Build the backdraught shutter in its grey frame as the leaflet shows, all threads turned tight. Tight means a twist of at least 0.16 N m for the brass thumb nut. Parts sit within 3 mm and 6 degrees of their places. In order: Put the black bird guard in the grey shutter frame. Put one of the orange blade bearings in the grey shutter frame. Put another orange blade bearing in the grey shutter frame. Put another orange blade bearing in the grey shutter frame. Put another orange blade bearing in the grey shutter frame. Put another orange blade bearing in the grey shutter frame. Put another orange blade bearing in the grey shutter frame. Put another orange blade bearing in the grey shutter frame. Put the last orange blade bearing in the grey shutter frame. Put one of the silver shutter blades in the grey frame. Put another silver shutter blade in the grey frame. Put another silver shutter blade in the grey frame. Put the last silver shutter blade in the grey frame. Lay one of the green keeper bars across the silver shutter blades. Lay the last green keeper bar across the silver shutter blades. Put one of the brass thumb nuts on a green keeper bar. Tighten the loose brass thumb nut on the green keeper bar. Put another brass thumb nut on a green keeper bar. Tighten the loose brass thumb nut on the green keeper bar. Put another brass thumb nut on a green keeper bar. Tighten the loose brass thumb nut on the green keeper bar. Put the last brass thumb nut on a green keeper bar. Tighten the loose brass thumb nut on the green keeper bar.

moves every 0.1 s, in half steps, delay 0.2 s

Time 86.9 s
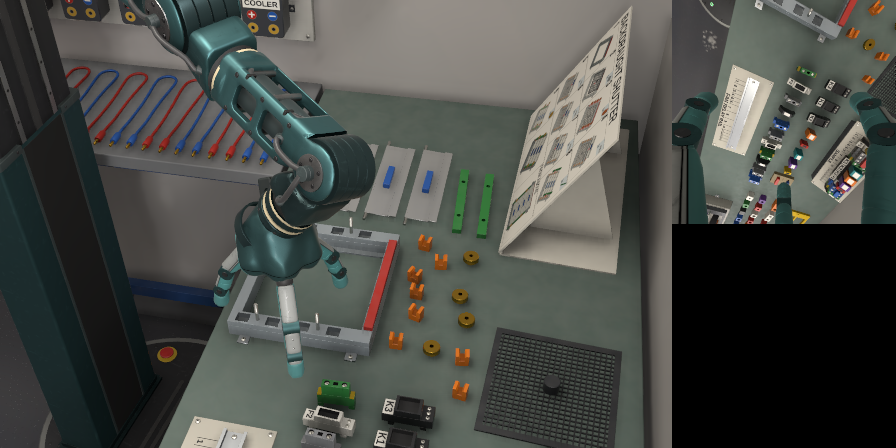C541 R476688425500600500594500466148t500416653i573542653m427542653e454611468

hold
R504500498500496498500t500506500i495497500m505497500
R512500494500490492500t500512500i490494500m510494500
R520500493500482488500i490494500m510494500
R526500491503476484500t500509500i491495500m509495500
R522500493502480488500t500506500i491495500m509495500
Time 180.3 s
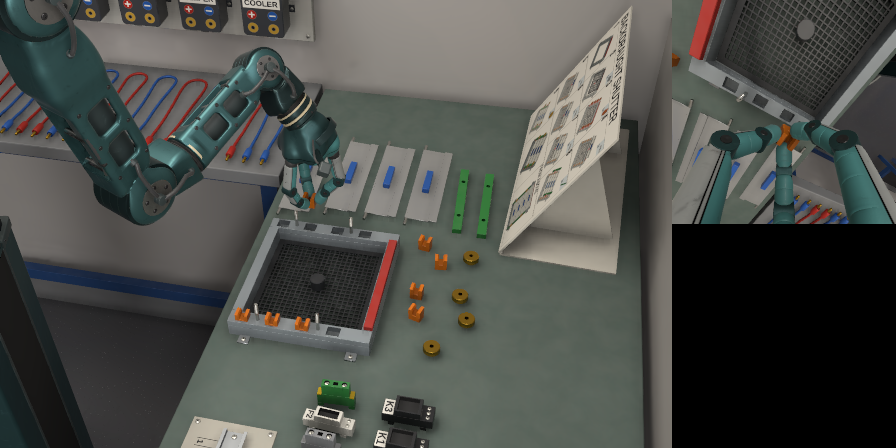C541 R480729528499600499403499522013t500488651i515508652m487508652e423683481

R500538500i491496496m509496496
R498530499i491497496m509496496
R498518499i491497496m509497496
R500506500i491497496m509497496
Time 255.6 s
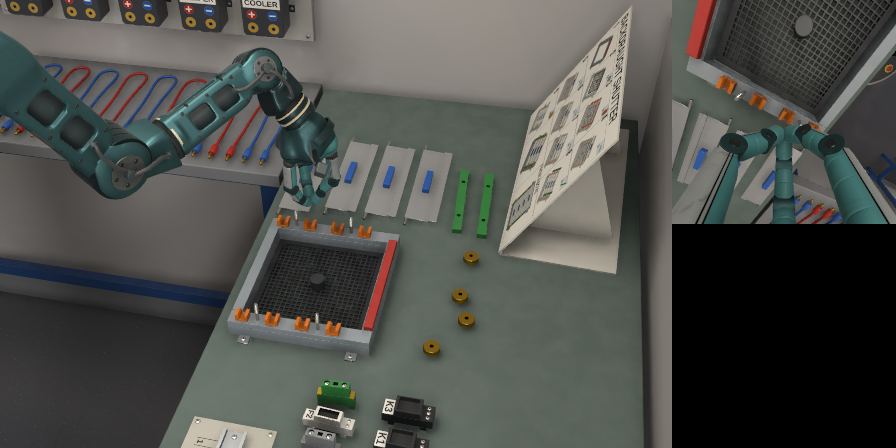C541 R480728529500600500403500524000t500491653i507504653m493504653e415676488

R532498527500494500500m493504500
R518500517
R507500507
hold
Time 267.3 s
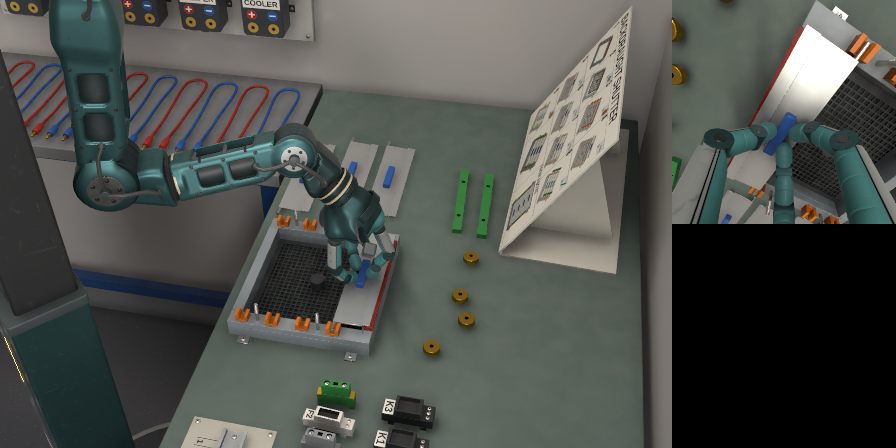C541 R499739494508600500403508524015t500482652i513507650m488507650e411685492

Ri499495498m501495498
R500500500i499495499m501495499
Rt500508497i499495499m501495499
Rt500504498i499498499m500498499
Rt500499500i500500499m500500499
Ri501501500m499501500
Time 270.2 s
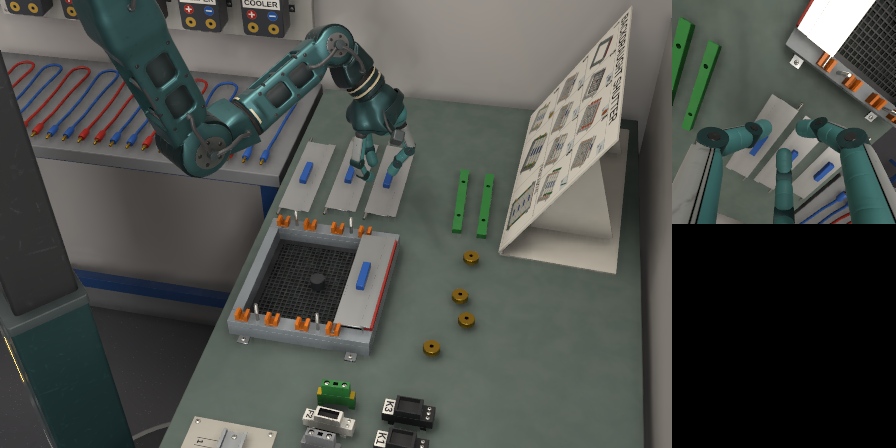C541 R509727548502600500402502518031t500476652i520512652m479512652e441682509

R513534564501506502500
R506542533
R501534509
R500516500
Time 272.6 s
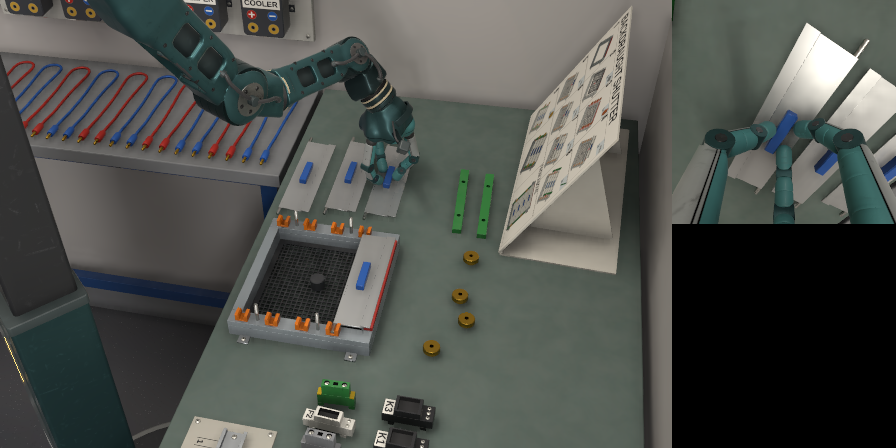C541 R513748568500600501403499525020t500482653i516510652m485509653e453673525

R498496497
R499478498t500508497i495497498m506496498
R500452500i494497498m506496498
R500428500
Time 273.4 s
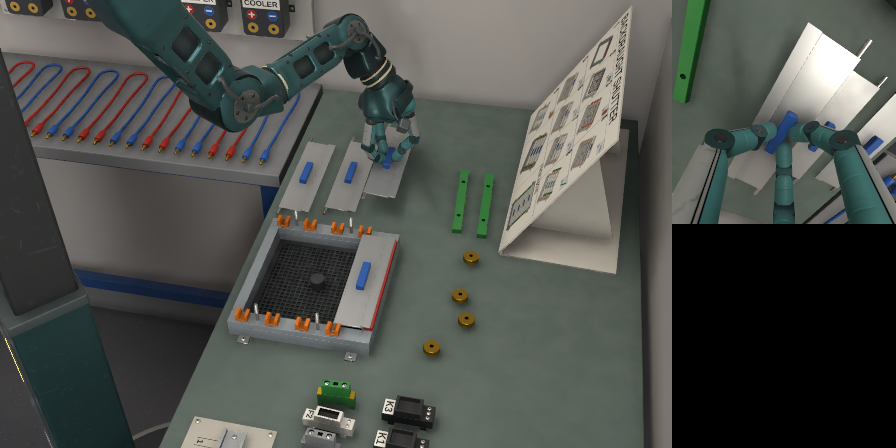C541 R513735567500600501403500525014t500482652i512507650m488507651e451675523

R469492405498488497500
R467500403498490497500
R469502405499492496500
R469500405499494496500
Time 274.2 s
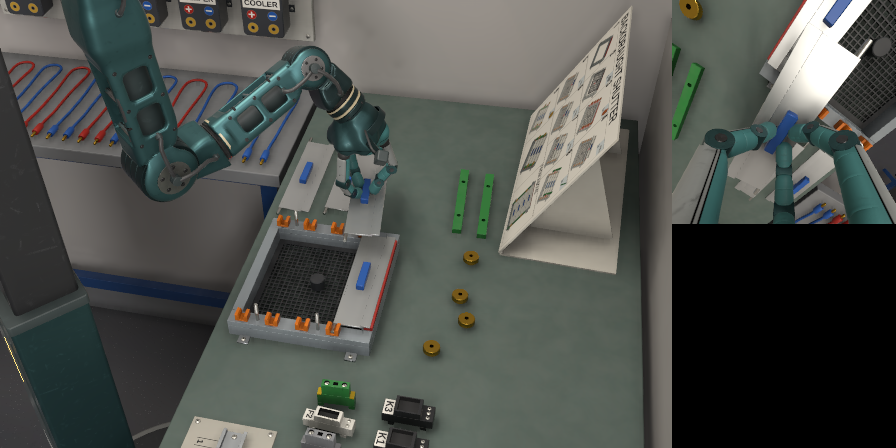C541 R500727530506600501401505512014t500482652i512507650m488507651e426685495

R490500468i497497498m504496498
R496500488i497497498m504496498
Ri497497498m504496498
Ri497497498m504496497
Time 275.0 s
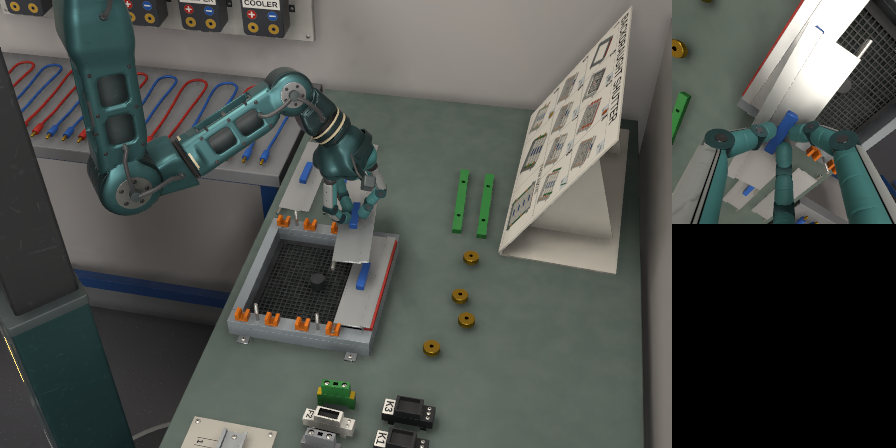C541 R496727517507600500401507512014t500482652i512507650m488507650e417685490

R493496493i498496498m503495498 B466501455
Ri498496499m503495498 B469501460
Ri498496499m503495498 B480501475
Ri498496499m503495498
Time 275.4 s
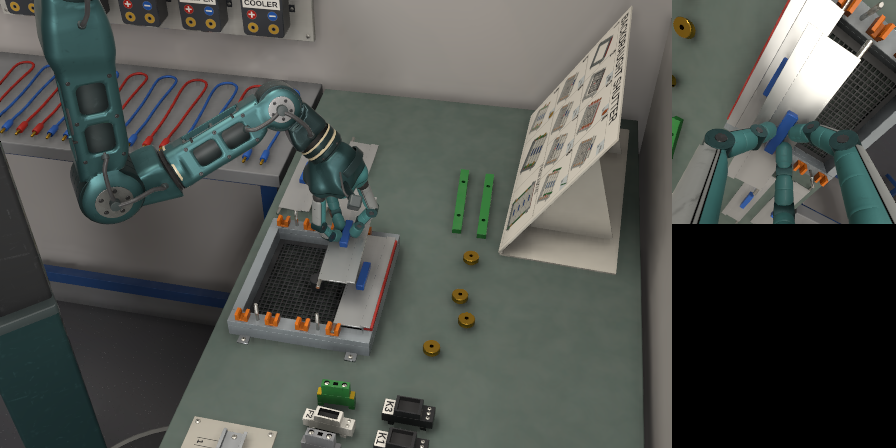C541 R491728504507600499402507521014t500482652i512507650m488507650e409685484

Rt500509496i498496498m503495498
Ri498496498m503495498
Ri498496498m503495498
R493496495i498496498m503495497
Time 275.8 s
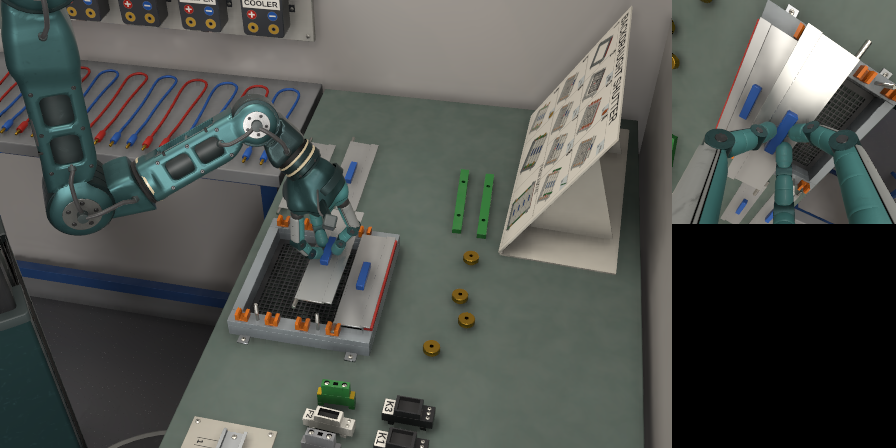C541 R486727496508600499404508525014t500482652i512507650m488507650e404685481

Ri498496499m503495498
Ri498496499m503495498
Ri498496498m503495498
Ri498495498m503495498
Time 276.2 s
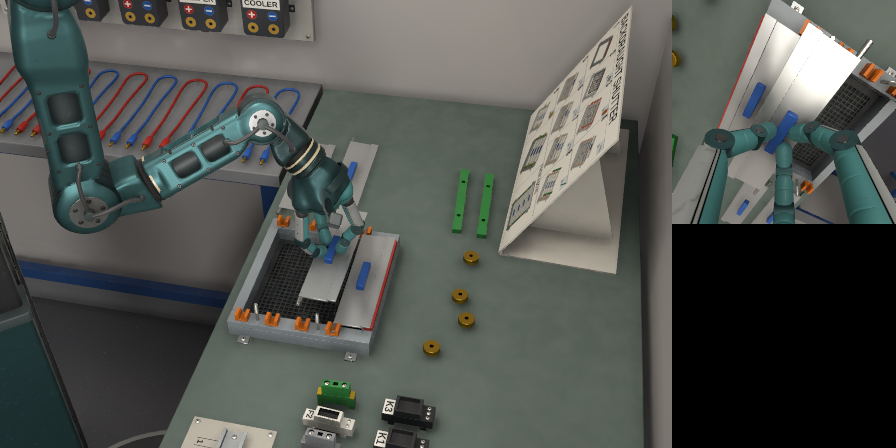C541 R487727497508600499403508525014t500482652i512507650m488507650e405685481

Ri498495498m503495498
R499508499i499496499m503495498
R500526500497498497500i499496499m503495498
R501538501i499496499m502495498
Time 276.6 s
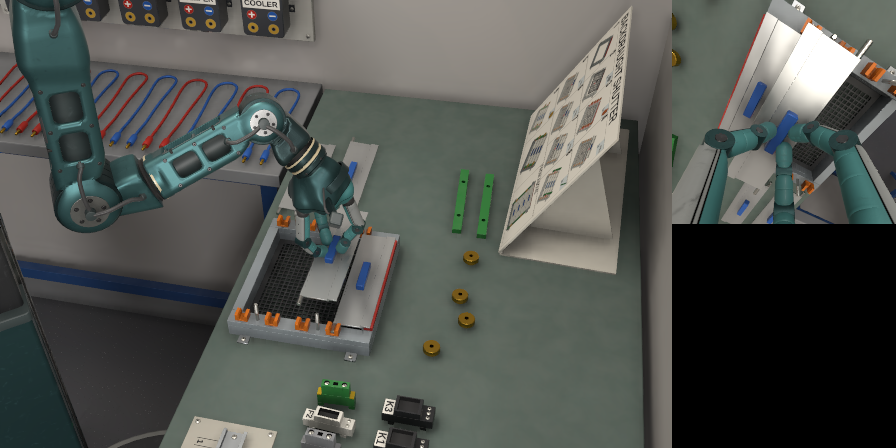C541 R487728497508600499403508525014t500482652i512507650m488507650e405685481

R503540503499498499500i499495498m502495498
R503530503i499495498m502495498
R500514500i499495498m502495498
Ri499495499m502495498
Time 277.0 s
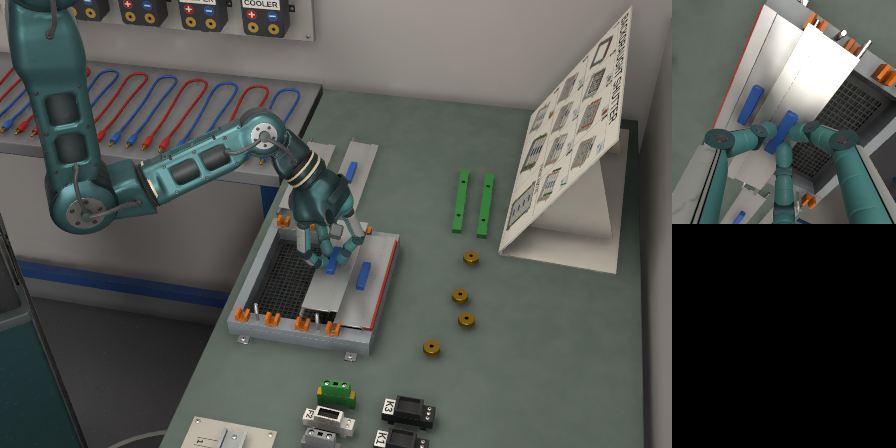C541 R487735497509600498403509524014t500482652i513507650m488507651e404685480

Ri499495499m502495498
Ri499495499m502495498
R500502500i499495499m502495498
R497508500503500497500i499495498m502495498
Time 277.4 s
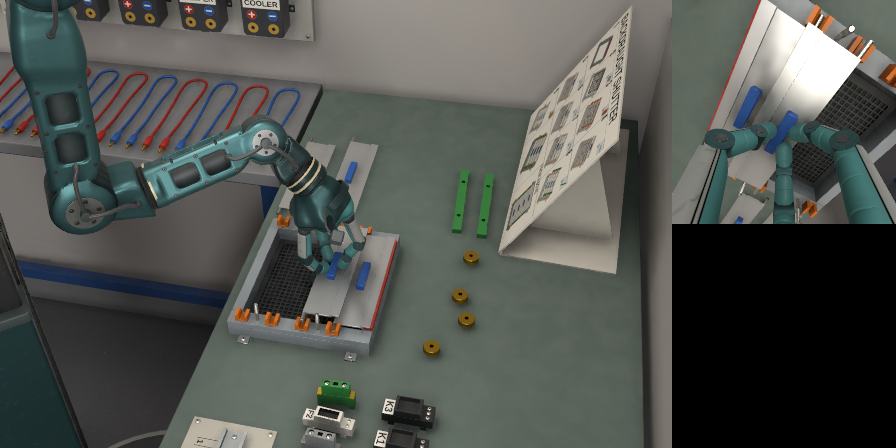C541 R487736497509600498403509524014t500482652i513507650m488507651e403685480

R496510498i499495498m502495498
R497506497i499495498m502495498
Ri499495499m502495498
Ri500495499m502495498
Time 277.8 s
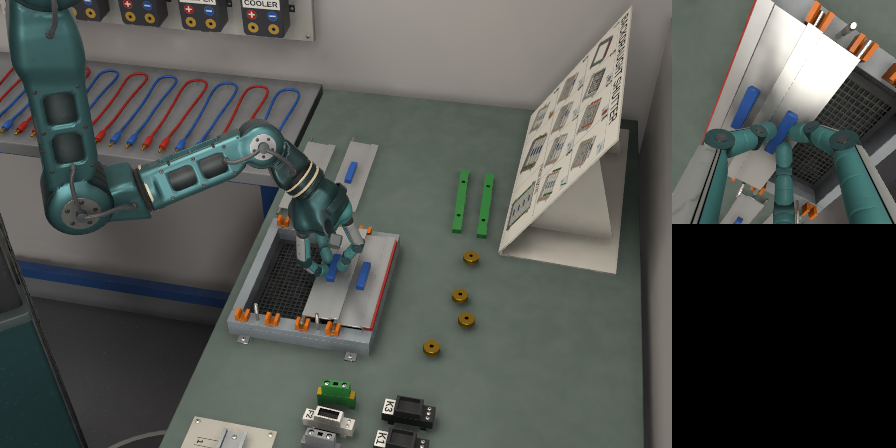C541 R487738497510599499403510524014t500482652i512507650m488507651e402685480

R500502500i500495499m502495498
Ri499495499m502495498
R501500501i500495499m502495498
R500500503i500495499m502495498
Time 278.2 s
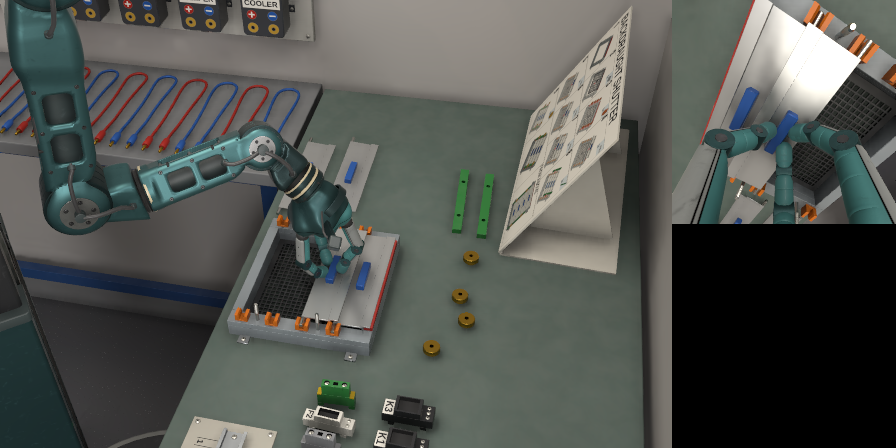C541 R487738497510599499403510524014t500482652i513507650m488507651e402685480

Ri500495499m502495498
R500500500i500495499m502495498
R501502499i500495499m501494498
R501506499i500495499m501494498
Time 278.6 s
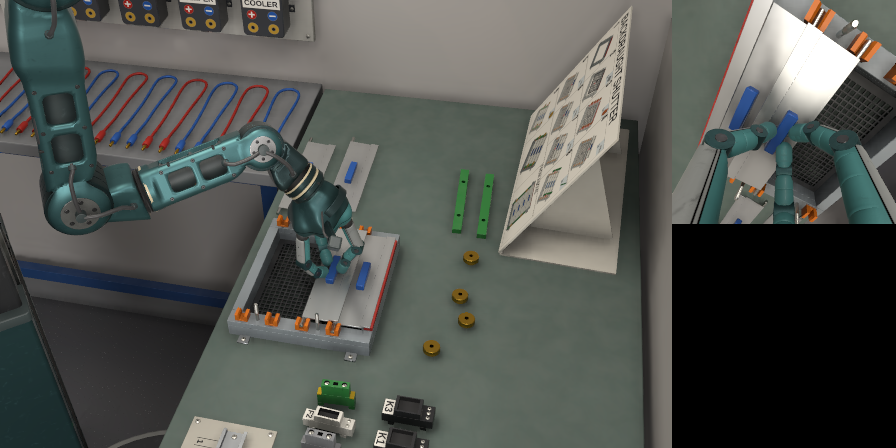C541 R487739497510599499403510524014t500482652i513507650m488507651e402685480

R500506500i500495499m501494498
Ri500495499m501494498
Ri500495499m501494498
Ri500495499m501494498
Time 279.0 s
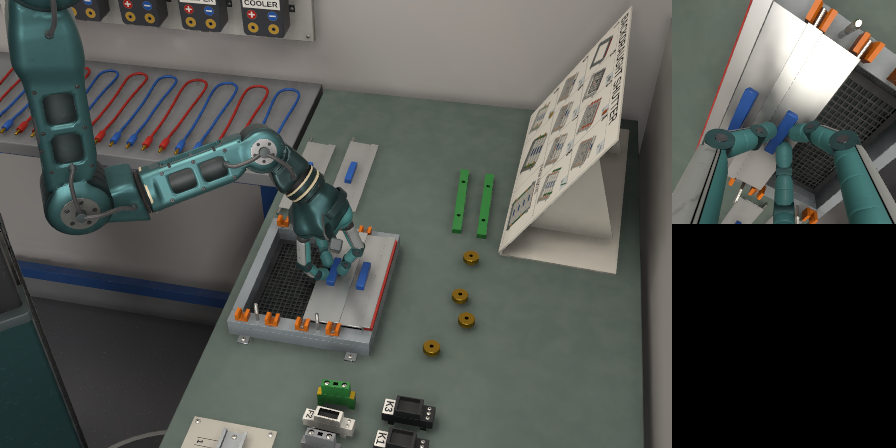C541 R487740497510599499403510524015t500482652i513507650m488507650e402685480

Ri500495499m501494498
Rt500505498i500498499m501497499
Rt500499500i499500500m500500501
Ri501501500m499501500
Rt500499500i502501500m498501500
Rt500498500i503502500m498501500
Rt500498500i503502500m497502500
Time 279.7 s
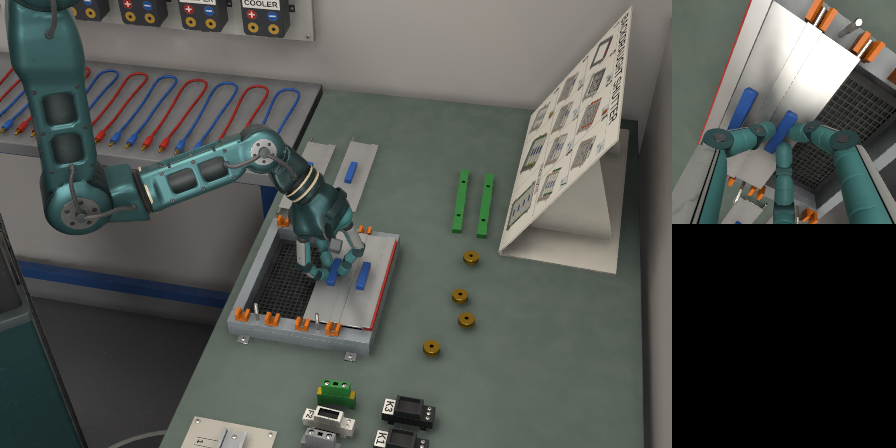C541 R487740497510599499403510524017t500480653i513508650m487507651e402685480

Rt500497499i503502500m497502500
hold
Rt500498500i502501501m498501501
Ri502501501m497502501
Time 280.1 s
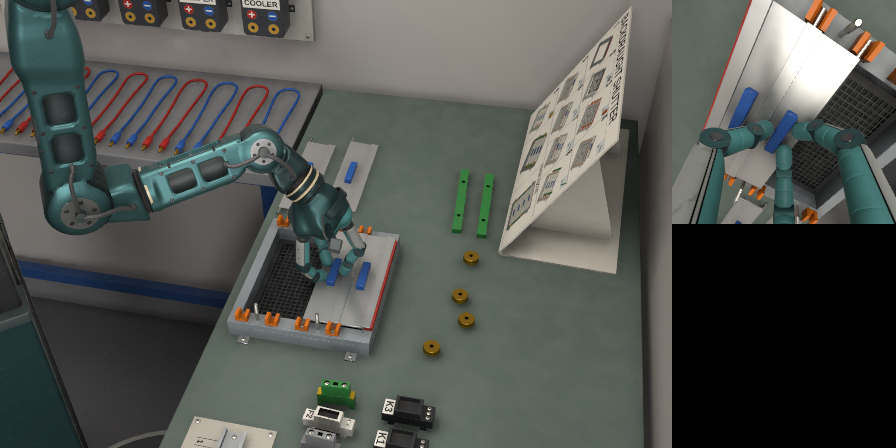C541 R487740497510599499403510524023t500477652i516510650m484509651e402685480

R499488499i503502501m497502501
R500468500i502501501m497502501
R501450516500498500500i502501501
R505440541501494501500
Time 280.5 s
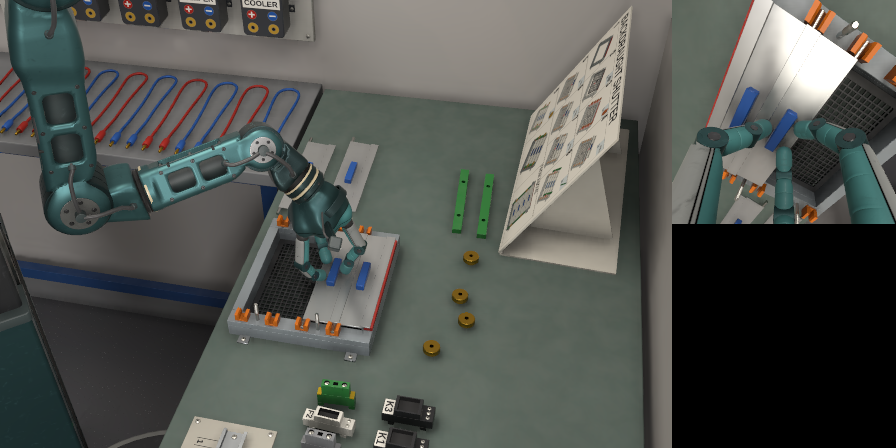C541 R487738497510599499403510524028t500476652i519511651m481511652e402685480

R509452570500492503500
R512476594498492504500
R512494605500494506500
R512500608501496504500
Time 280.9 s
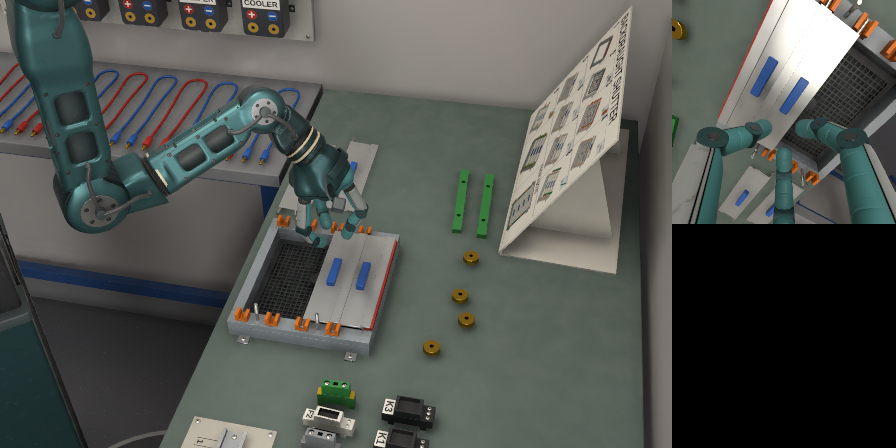C541 R488727508510600499402509520030t500476652i520512652m480512652e407685481

R512500605501498504500
R512500605501498504500
R512500605501500504500
R512500605501502504500
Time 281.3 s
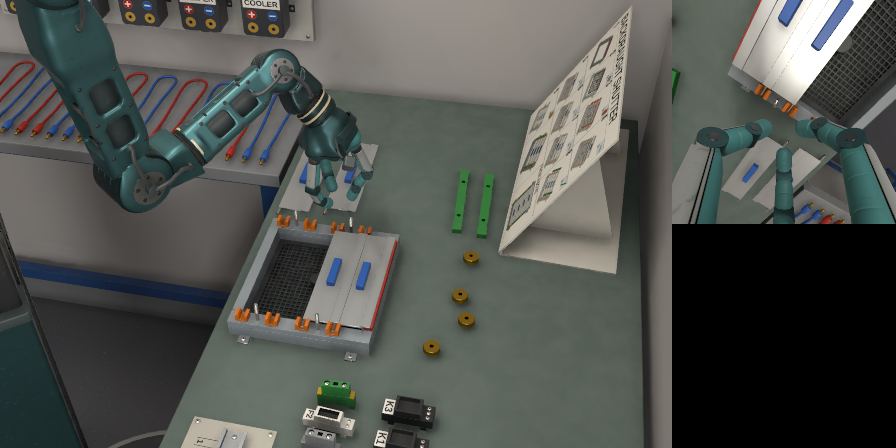C541 R491727531506600499402506517030t500476652i520512652m480512652e420685490

R510498607503504506500
R512498608503506506500
R512508600501508504500
R511524590500508503500
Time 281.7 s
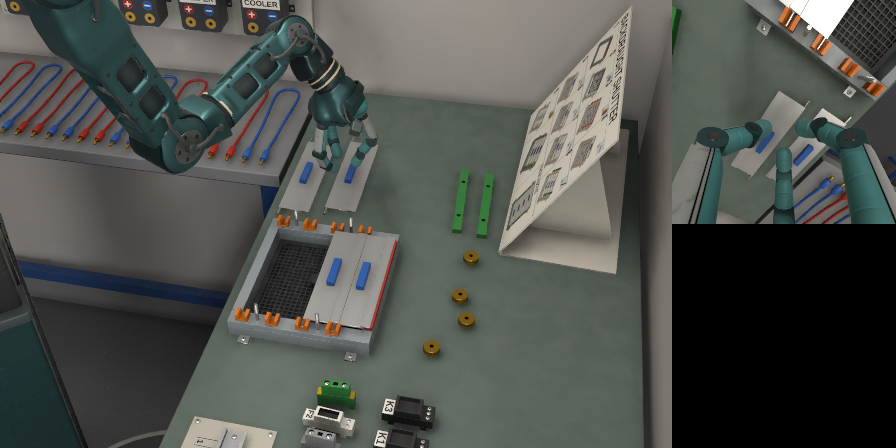C541 R493727555502600500402502519030t500476652i520512652m480512652e431680506

R505536565501506501500
R503542533
R500534508
R500516500
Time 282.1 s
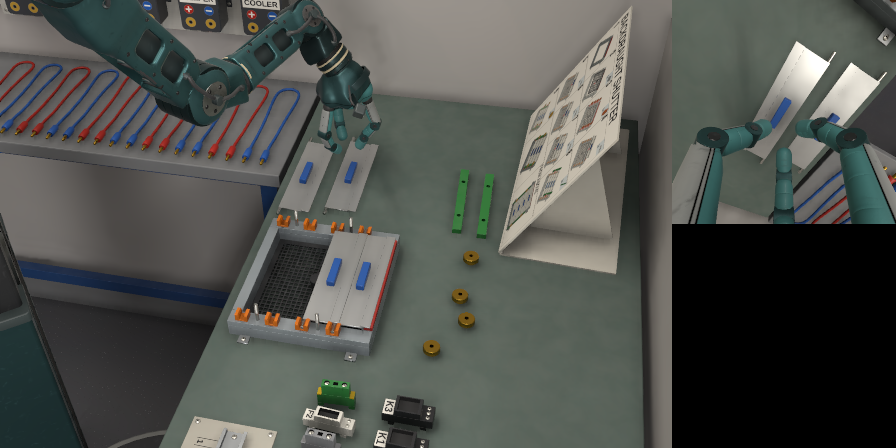C541 R495733572500600500403500524030t500476652i520512652m480512652e439671522

R500504497
hold
hold
hold
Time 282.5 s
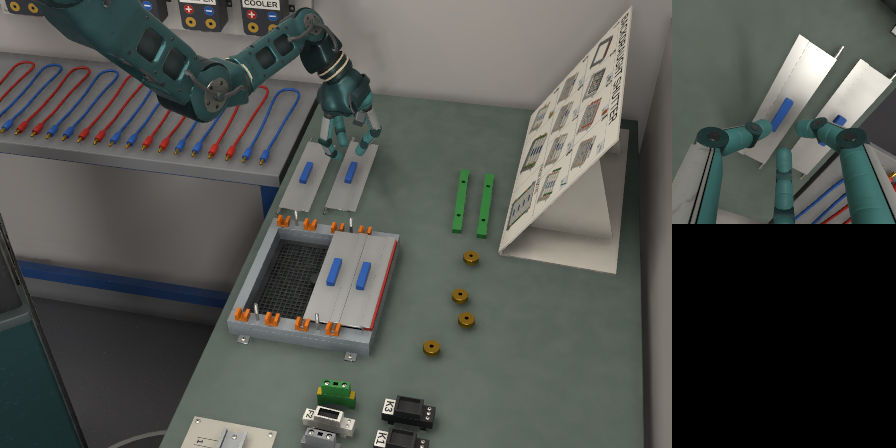C541 R495736572500600500403500524030t500476652i520512652m480512652e440670523

R500518500t500499500i502501500m498501500
R501536499500502503500
R501546499
R503548500500500500500
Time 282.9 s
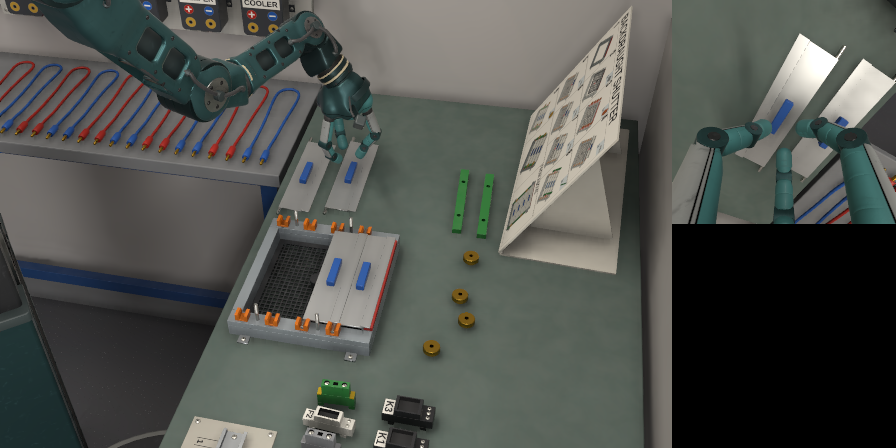C541 R495739572500600500403500524032t500476652i521512652m479512652e440670523

R501540501
R499526501
R499512501
R499508499
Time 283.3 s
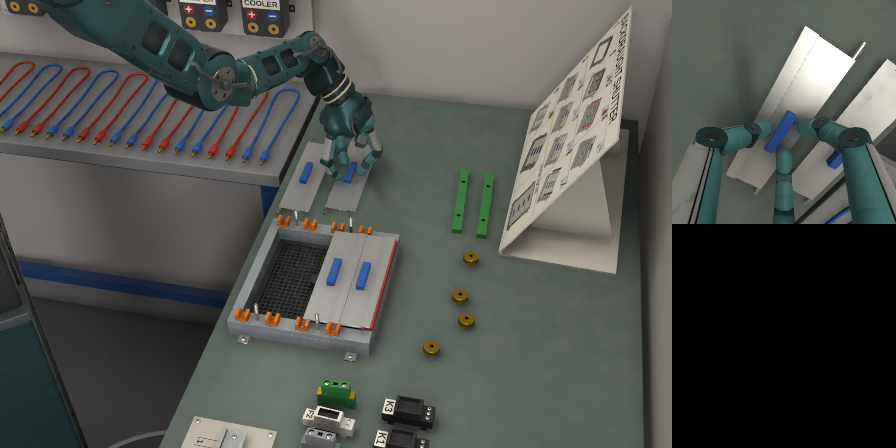C541 R495748572499600500403499525034t500475652i522513652m478513652e442667526

Ri500500501
Rm499501501
Rt500503500i499500501m501500501
Rt500508500i494497501m506497501
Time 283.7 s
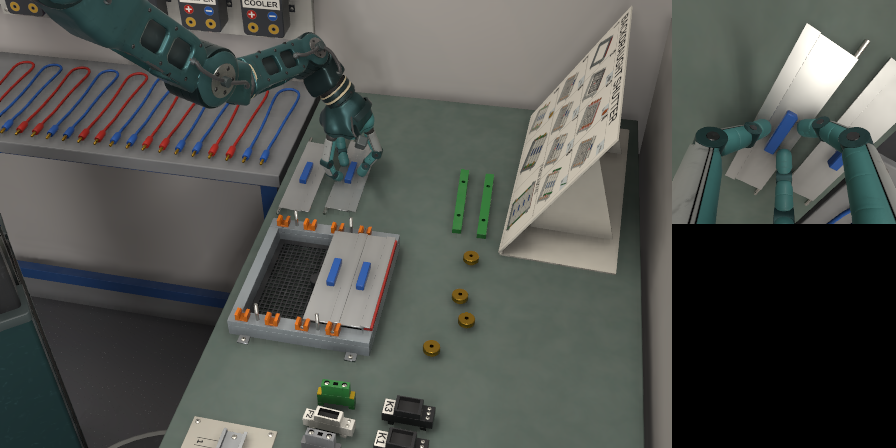C541 R495748572500600500403500524033t500475652i522513652m479512652e443667527

Rt500508500i493496501m507496501
Rt500503499i495497499m505497499
Rt500505497i493496496m507496496
Rt500506497i493496496m507496496
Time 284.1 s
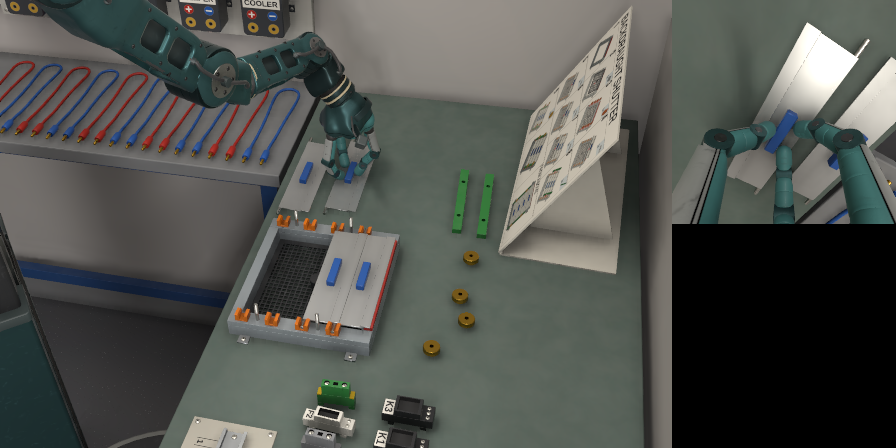C541 R495748573500600500403499524022t500481653i517510652m483510652e443667527

R499502499t500508497i493496497m507496497
R499484499i495497498m505497498
R499464499
R500436500
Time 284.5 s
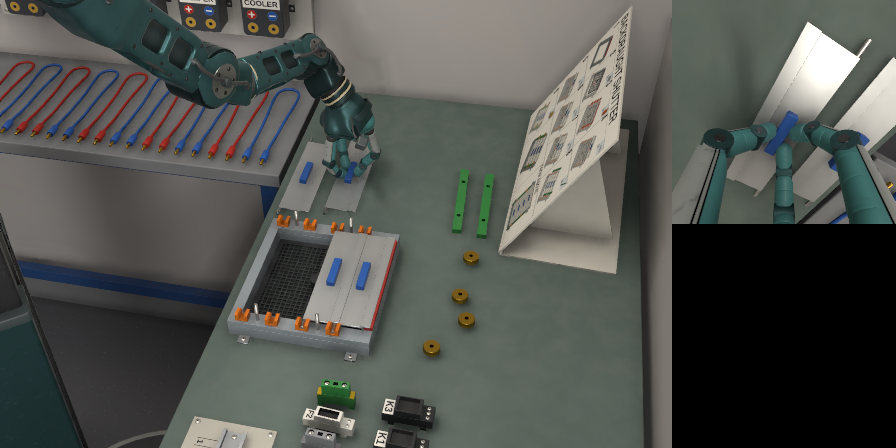C541 R495748572499600500403499525015t500482652i513507650m487507650e443667527

R497416494
R492418470500498500500
R484436441500494500500
R477466415499492499500
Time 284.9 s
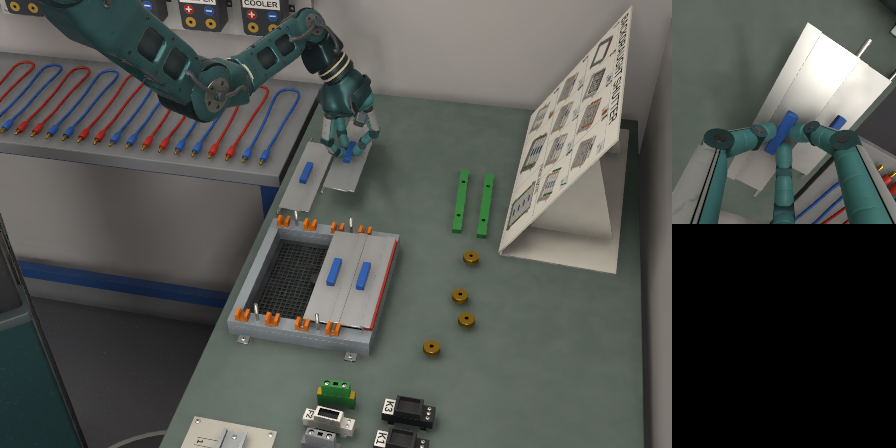C541 R495734571500600500403500524015t500482652i512507650m488507650e440670523

R474488402497492497500
R472498398499494496500
R472500398500494497500
R471500399499496499500
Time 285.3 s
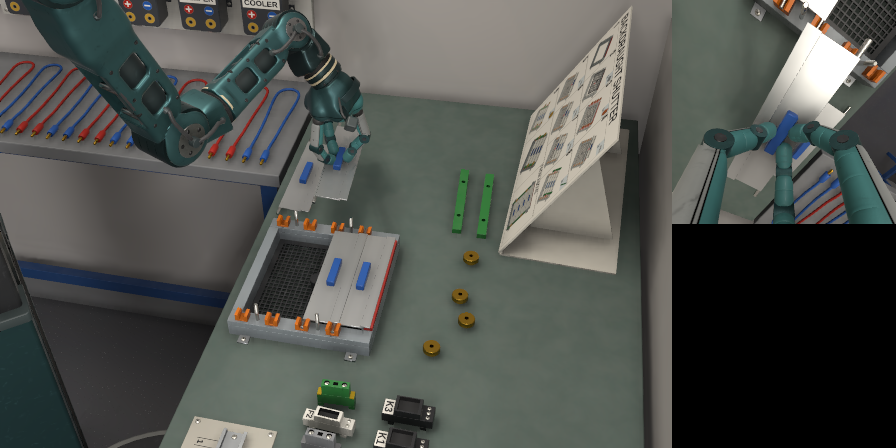C541 R490727553502600500402502519015t500482652i512507650m488507650e431679508

R472500401497498497500
R472500401499500496500
R472500398499502496500
R472500398497504497500
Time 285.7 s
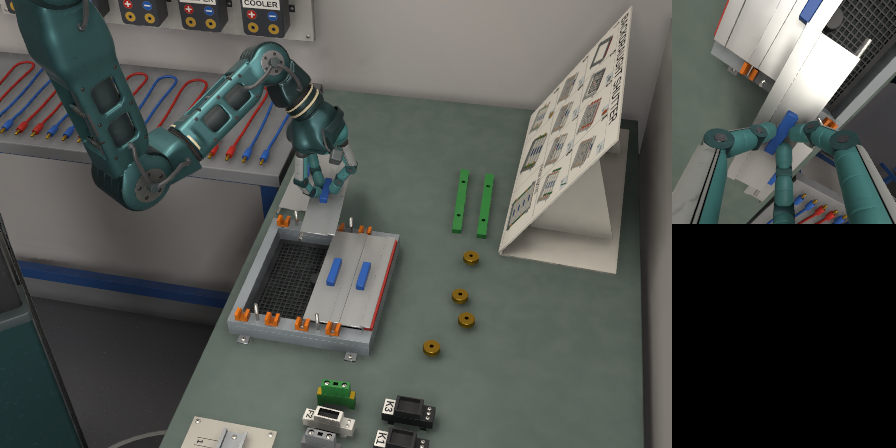C541 R484727531504600499401504516015t500482652i512507650m488507650e419685491

R472504401499508499500
R475516410499510499500
R477530424499510496500
R485538454
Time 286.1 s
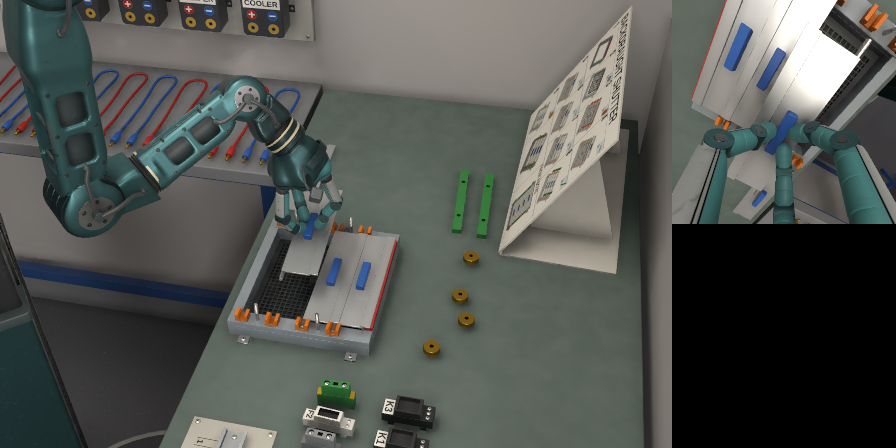C541 R478728509506600499402506521015t500482652i512507650m488507650e405685479

R494538481
R500524494499502501500
hold
R501500501
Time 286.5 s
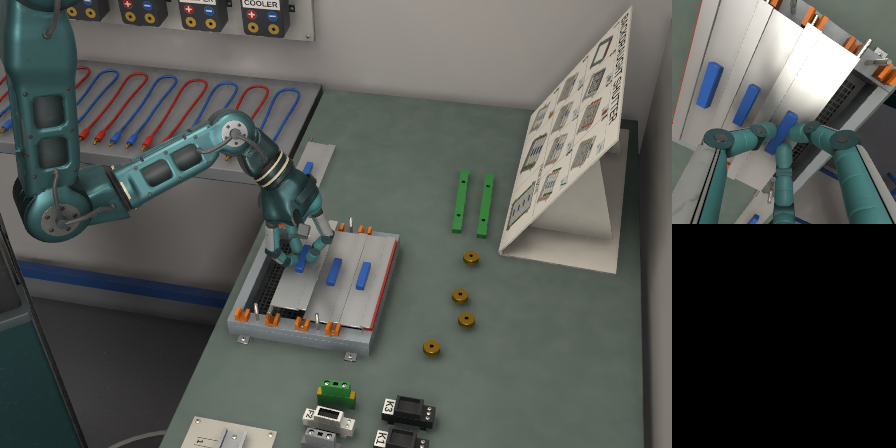C541 R475736500507600499403507524015t500482652i512507650m488507650e395684475

hold
R500500500499500499500
R500508500497498494500
R500514503498498491500
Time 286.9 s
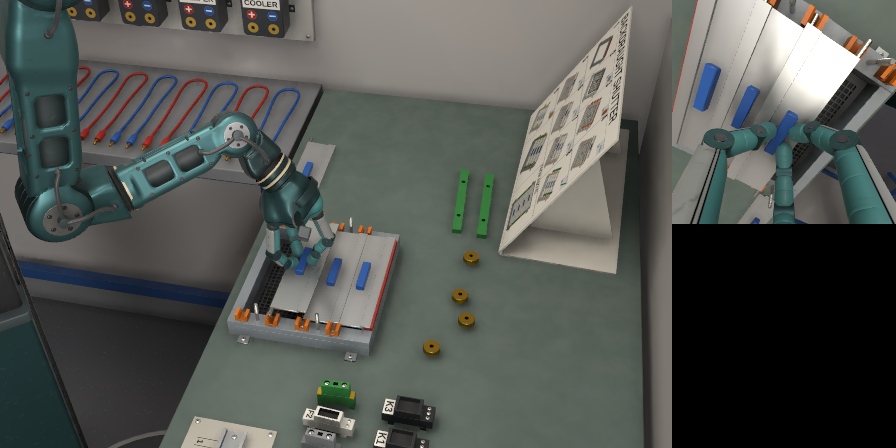C541 R475736500507600498403507525015t500482652i512507650m488507650e396684475

R499512501
R500504500500500497500
R501502499
hold
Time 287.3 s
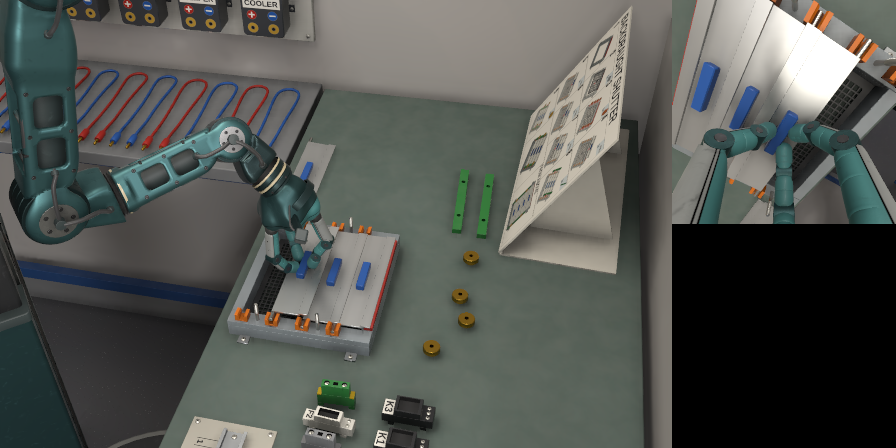C541 R475738500511599497404512524015t500482652i512507650m488507650e395683474

hold
R500500503
hold
R500500503
R500502500
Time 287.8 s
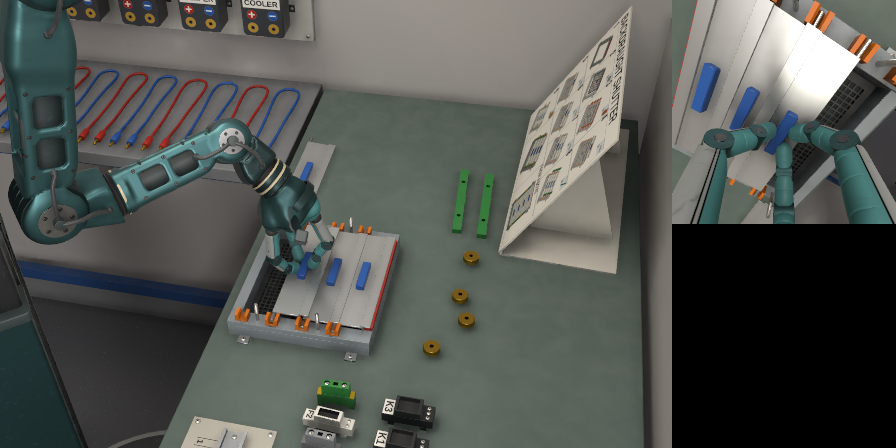C541 R475739500512599497404512524015t500482652i512507650m488507650e394683473

hold
R499504499
R499506499
hold
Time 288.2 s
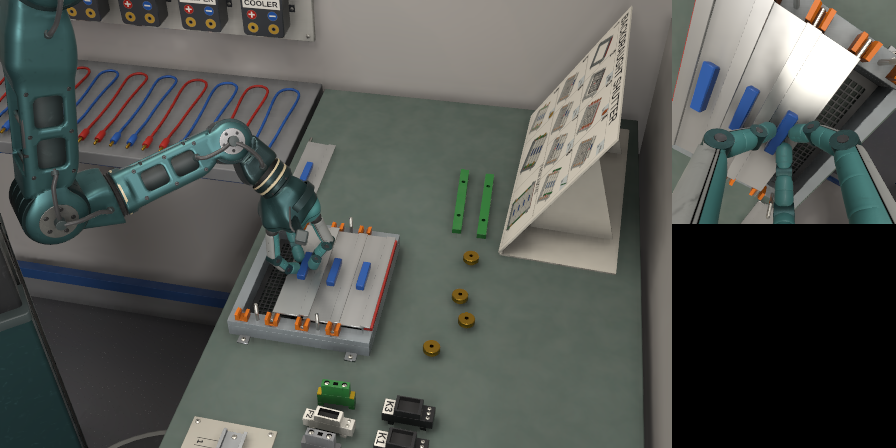C541 R476739500512599497404512524015t500482652i512507650m488507650e395683473

hold
hold
R501500501t500506497i497498498m503498498
Rt500501499i502501500m499501500
R500500500t500496500i507504502m493504502
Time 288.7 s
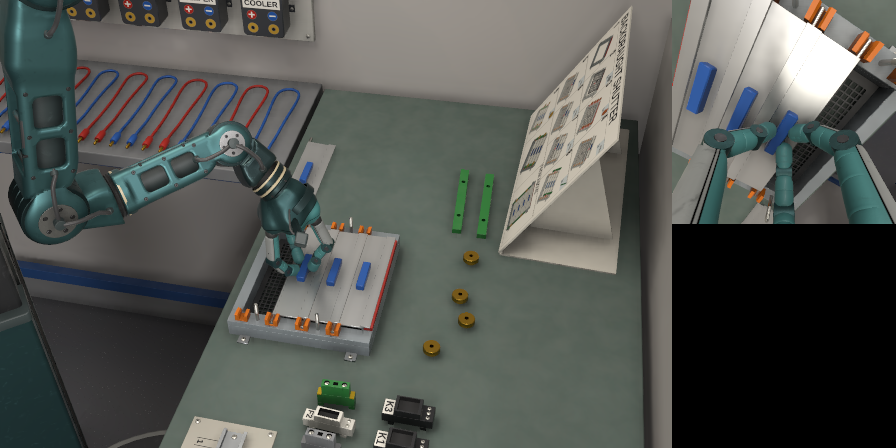C541 R475740500512599497404512524015t500482652i512507650m488507650e394683473

Rt500494501i508505503m491505503
Rt500494501i509505503m491505503
Rt500497500i508504502m492505502
R500492500t500499500i507504502m493504502
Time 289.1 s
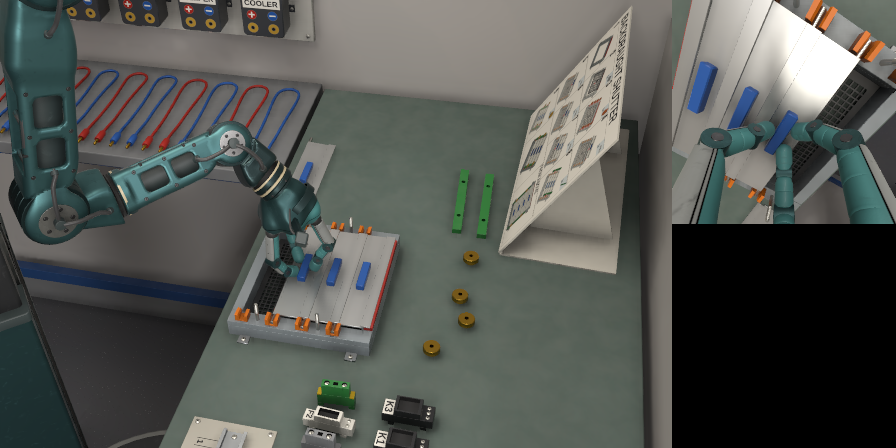C541 R476740500512599497404512524022t500478652i516509651m484509651e395683473

R500472500i506504502m493504502
R499450514500498500500i501501501m499501501
R500438538500494503500i498499500m502499500
R500450565501492504500m503498499
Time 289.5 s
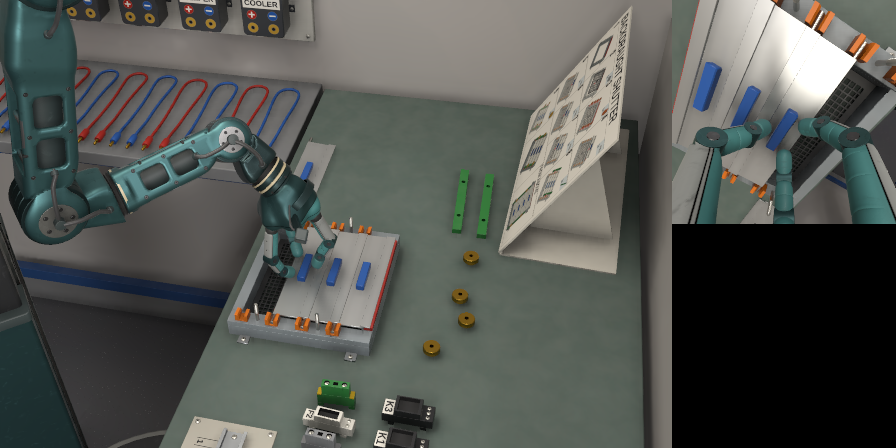C541 R476737500512599497404512524036t500475652i524514653m476514653e395683473

R499476588501490504500
R498494602501492504500
R499500606500494506500
R499500606501496507500
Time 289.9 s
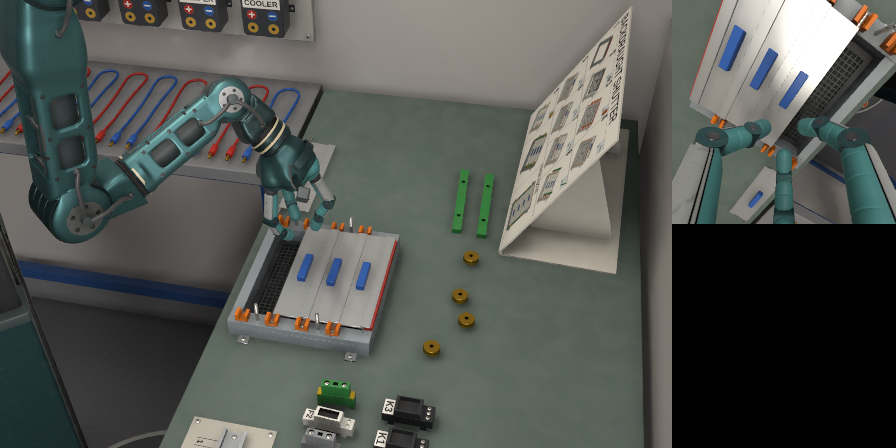C541 R475727513510599498402510519034t500475653i522513653m478513653e403685476

R498500605503498506500
R496500603503500506500
R499500603501502504500
R499500603501504504500
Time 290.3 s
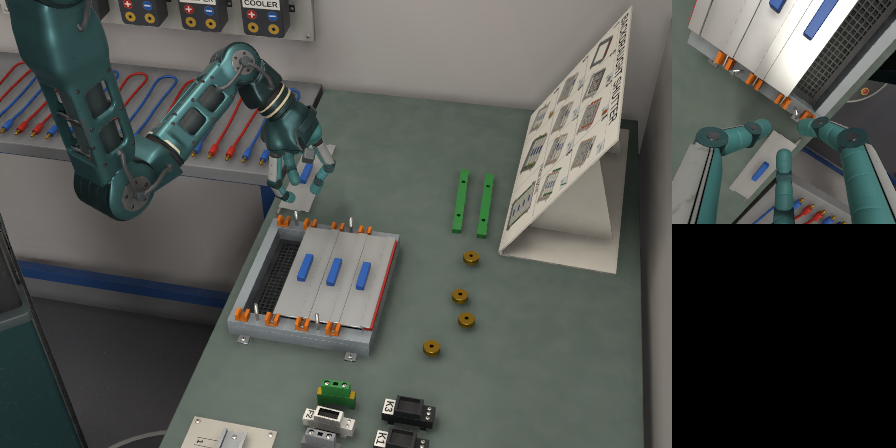C541 R475727536506600498401506516033t500475653i522513653m478512652e415685488

R499500603503508506500
R498508599503508506500
R499524588503508503500
R500536562503508503500
